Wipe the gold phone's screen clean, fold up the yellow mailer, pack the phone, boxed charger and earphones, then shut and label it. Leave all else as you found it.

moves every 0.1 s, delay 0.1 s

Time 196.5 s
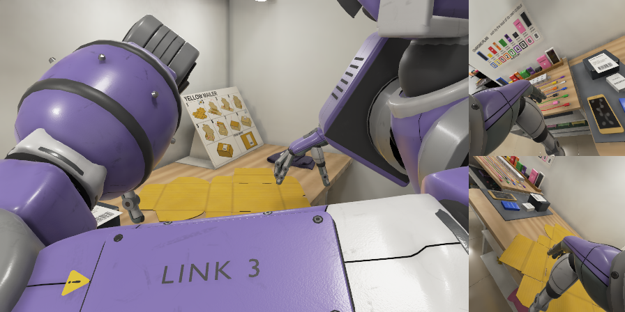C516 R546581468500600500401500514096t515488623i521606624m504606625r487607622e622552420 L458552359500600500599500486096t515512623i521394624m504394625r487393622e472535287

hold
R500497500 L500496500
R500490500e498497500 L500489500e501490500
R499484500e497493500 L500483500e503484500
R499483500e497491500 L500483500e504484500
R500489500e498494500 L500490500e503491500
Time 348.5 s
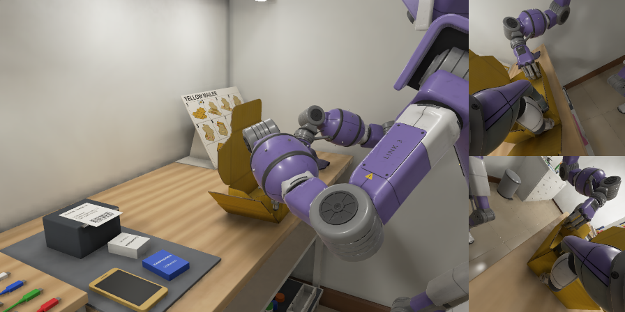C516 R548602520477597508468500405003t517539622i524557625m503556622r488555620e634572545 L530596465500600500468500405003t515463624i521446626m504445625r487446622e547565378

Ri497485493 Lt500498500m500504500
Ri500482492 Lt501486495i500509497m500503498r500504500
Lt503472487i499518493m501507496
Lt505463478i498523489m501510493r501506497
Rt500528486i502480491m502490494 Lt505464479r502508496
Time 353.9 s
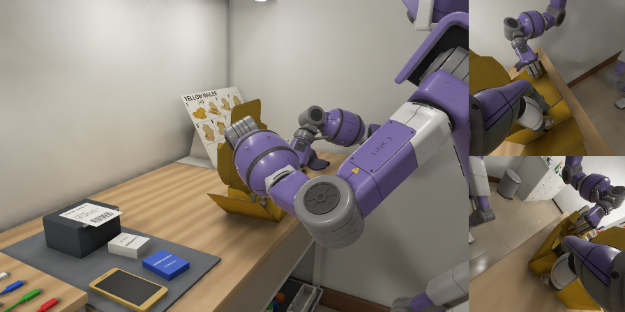C516 R548603520477597508468500405003t515539622i522557624m505556622r488555620e634572545 L522595469500600500458500409000t516459623i521448625m505448625r488453620e542564385

L497508502
Rt502528486 L498511501
L499514500499500500500
L500516500
Li498519490m500512494r501503498
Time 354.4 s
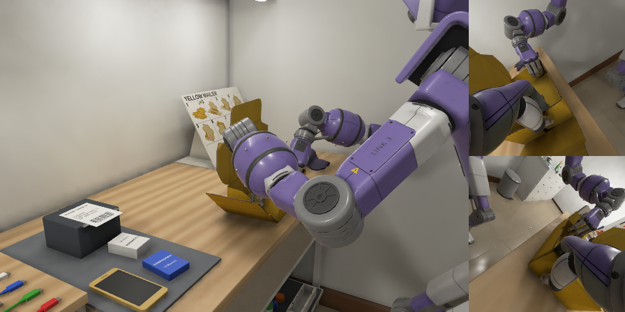C516 R548602520477597508467500405003t515539622i522558624m505556621r488555620e634572545 L521597470500600501458501409000t515459623i521448624m505448625r488453621e542564387

hold
L501513498
hold
L501512497t504472486i498515493m501509495r501503499
L501509497t501490497i499505498m501503499r500501500
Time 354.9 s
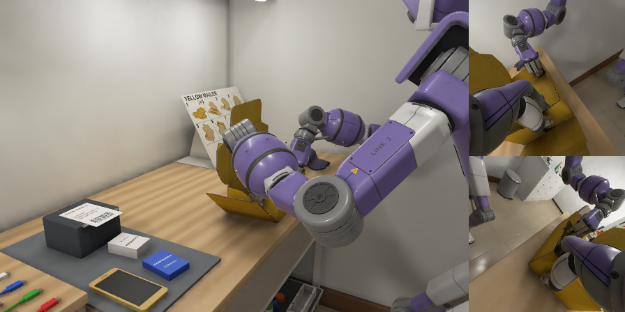C516 R548603520477597508467500405003t515539622i522558624m505556621r488555620e634572545 L521597471500600501457501409000t515459623i522448624m503447626r488452621e542565387

L501506497t500501500i499500500m500499500r500499500
L501503497t500501500i499499500
L501500498t500502500i500499500m500499500r500498500
L500496499t500502500i500498500m500498500r500497500
L500490499t500505500i500495500m500493500r500492500
L500473500t500510500i500489500m500489499r500487500
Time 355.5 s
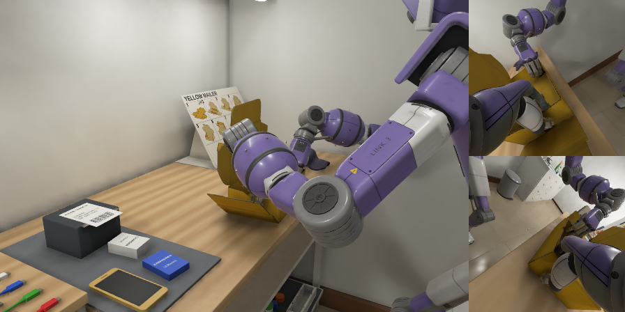C516 R548602520477597508468500405003t515539622i522558624m505556621r488555620e634572545 L521597470500600500458500409003t515462624i522445625m504444626r487449621e542564387

L501459504i500491500m500491499r500490500
L503461517500499500500r500491501
L506473533500497499500i499498500
L508484544500496500500
L509491549500495500500m501500500
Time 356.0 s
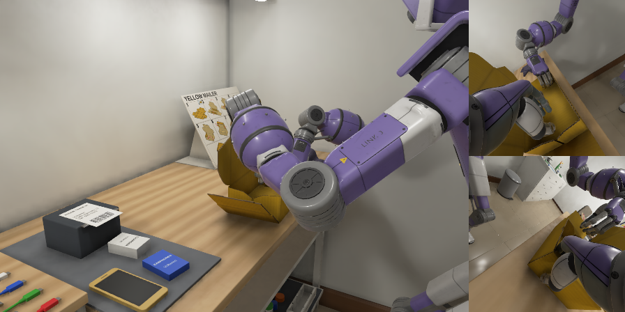C516 R548602520477597508468500405003t515539622i522557624m505556621r488555620e634572545 L523580477500600500460500409022t515472624i521435625m503434625r488435622e536560394

Rt503527487i498482492m500488493r500499500 L510493551500494500500
L510495549500494500500
L510498543
L510502536501498501500
Rt503529487i501479491m502487494r500498499 L511507532
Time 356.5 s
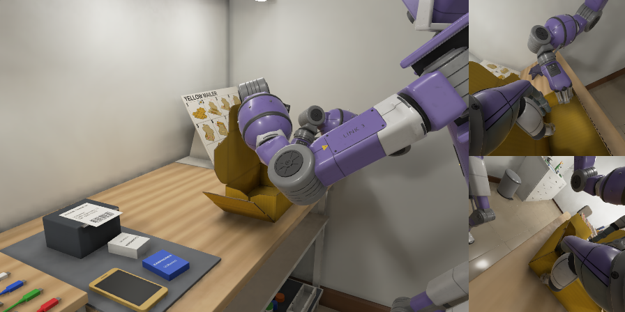C516 R548603520477597508468500405003t515539622i518558624m503556621r488555620e634572545 L528577503501600499468499405023t515472624i521435625m504434625r488434622e534559417

L511510528501499500500
L511512527
Rt501531484i495485493m501488492r500499500 L511512524
Rt502533483i494489494 L507508514
Ri495487494m499487492 L503503505
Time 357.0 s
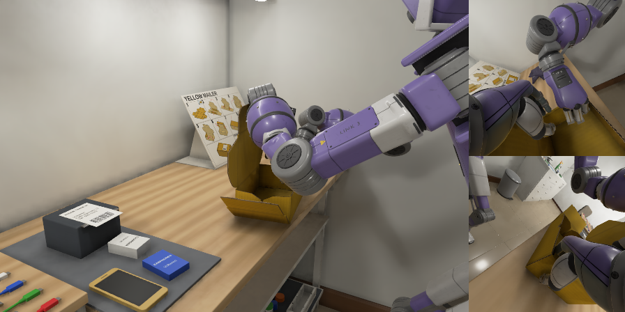C516 R548602520477597508468500405003t516536624i525555624m506555622r488555621e634572545 L533582519500600500469500405023t515472624i521435625m504434625r488434622e538559430

Rt503532484i498484493m497486492r501497499 L500500500
hold
Rt504531485i499482492m502488494
Rm499487492 L500505498500498500500
L500509496500496500500
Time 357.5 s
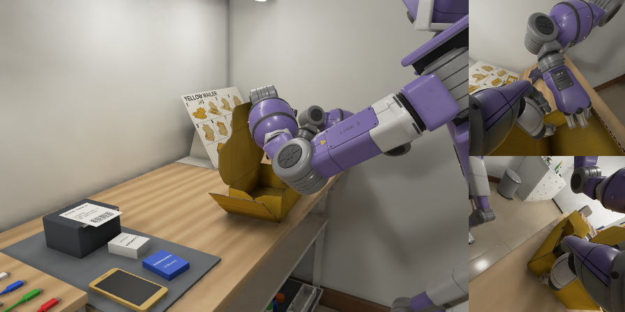C516 R548602520477597508468500405003t516538623i524556625m507555622r488554621e634572545 L534582520500600500469500405023t515472624i521435625m504434625r488434622e538560431

Rt501532484i494485493 L500511496500497500500
Ri493486494m496486492 L499511498
L499510500
Ri497484492m496486491 L500510499i500499501
L500512498
